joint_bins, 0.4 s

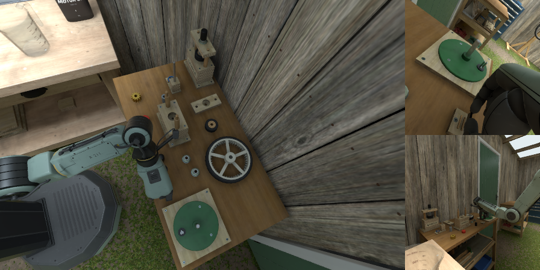R joints 6 25 83 -38 -105 80, 621 -185 841, 0 0 -100, -13 -99 0, 4, tips 22 38 129, 24 69 131, 8 53 85, -13 49 75. Torso joints 641. Camera 634 -290 1563, 25 29 -92, 89 -44 11

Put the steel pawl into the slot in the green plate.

129 129 130 128 126 125 3 128 128 128 128 128 128 128 128 128 128 128 128 128
